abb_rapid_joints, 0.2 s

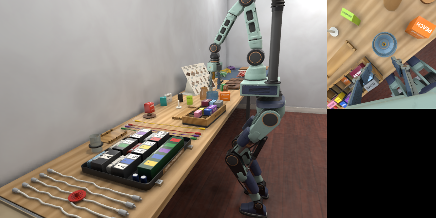R joints -1 5 -3 145 2 30 26, 303 -6 910, 1 1 -100, -49 -87 -1, 70. Torso joints 344. Base. Camera -113 1588 1235, 46 -85 -28, -89 -46 -7
MoveAbsJ [-0.7,4.9,-2.6,144.7,1.5,30.0,26.3], vmax, fine, tool0;
g_MoveTo 70.4;
Set_torso [344.0];
Set_base [0.0,0.0,0.0];

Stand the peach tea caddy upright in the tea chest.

MoveAbsJ [8.2,5.9,-6.2,143.5,0.7,30.3,-0.4], vmax, fine, tool0;
